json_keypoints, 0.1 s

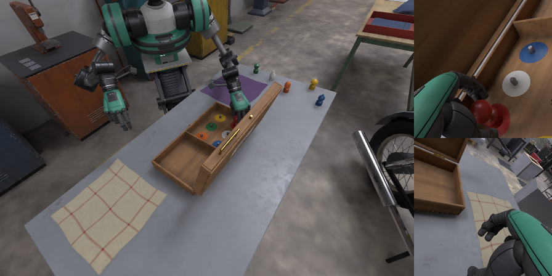R 503 -265 148, 9 1 -100, 100 0 9, 50, tips 15 14 124, 24 80 125, 6 80 125, -10 40 66, -22 39 60. L 568 208 41, 9 0 -100, -100 -3 -9, 50, tips 15 -15 124, 24 -79 125, 6 -80 125, -10 -40 66, -21 -39 59. Base. Camera 1156 -122 681, -63 19 -75, 34 94 -5
{"right": {"points": [491.8, -266.4, 267.5, 467.4, -265.5, 144.9, 537.6, -265.5, 151.2], "thumb": [15.1, 14.2, 124.2], "index": [23.6, 79.9, 125.2], "middle": [6.2, 79.6, 125.2], "ring": [-9.9, 40.3, 66.0], "little": [-21.5, 39.3, 60.0]}, "left": {"points": [556.4, 208.4, 160.7, 533.1, 207.5, 37.9, 602.6, 209.3, 44.5], "thumb": [14.6, -14.8, 124.5], "index": [23.7, -78.8, 125.4], "middle": [6.3, -80.4, 125.2], "ring": [-9.8, -40.2, 65.7], "little": [-21.5, -39.3, 59.5]}, "base": [0.0, 0.0, 0.000]}

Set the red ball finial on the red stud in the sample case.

{"right": {"points": [491.9, -266.2, 267.5, 467.3, -265.3, 144.8, 538.0, -265.3, 151.2], "thumb": [15.2, 14.1, 124.1], "index": [23.5, 79.9, 125.0], "middle": [6.1, 79.9, 125.0], "ring": [-9.9, 40.4, 66.0], "little": [-21.3, 39.3, 60.1]}, "left": {"points": [554.3, 213.1, 198.5, 529.3, 211.6, 75.6, 601.8, 215.5, 82.4], "thumb": [14.7, -13.9, 124.5], "index": [23.7, -79.4, 125.4], "middle": [5.6, -84.1, 125.2], "ring": [-9.8, -40.3, 65.8], "little": [-21.3, -39.4, 59.7]}, "base": [0.1, 0.1, 0.000]}
